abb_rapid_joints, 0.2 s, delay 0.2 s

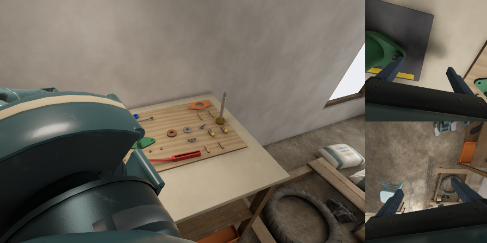R joints -4 119 20 109 122 -93 26, 357 -382 429, 0 0 -100, 0 100 0, 110. L joints 98 118 -130 54 -72 61 8, 9 763 76, 0 0 -100, 97 -26 0, 100. Torso joints 479. Base. Head 54 40. Camera 79 69 616, 45 62 -64, 81 -58 0
T_ROB_R: MoveAbsJ [-4.1,119.1,19.6,108.6,122.2,-93.3,25.7], vmax, fine, tool0;
T_ROB_R: g_MoveTo 110.0;
T_ROB_L: MoveAbsJ [97.7,117.7,-130.2,54.0,-71.8,61.2,8.0], vmax, fine, tool0;
T_ROB_L: g_MoveTo 99.6;
Set_torso [478.6];
Set_base [0.0,0.0,0.0];
Set_head [54.4,40.1];

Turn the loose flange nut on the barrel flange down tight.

T_ROB_R: MoveAbsJ [-4.0,119.1,19.6,108.7,122.2,-93.4,25.8], vmax, fine, tool0;
T_ROB_L: MoveAbsJ [96.4,119.3,-129.5,55.4,-72.0,61.0,8.0], vmax, fine, tool0;
T_ROB_L: g_MoveTo 100.0;
Set_base [0.0,0.2,0.0];
Set_head [54.3,40.1];
